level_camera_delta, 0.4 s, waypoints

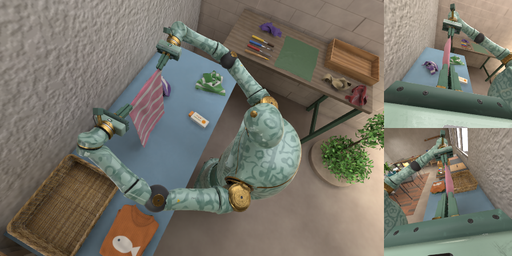R -70 676 628, -41 27 -87, -90 1 43, 4. L -179 673 397, 42 26 87, 90 0 -43, 4. Base. Camera 1148, 11 90 43, 99 -12 0

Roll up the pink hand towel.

R499500499500500500497 L499500499500500500496 B520551499
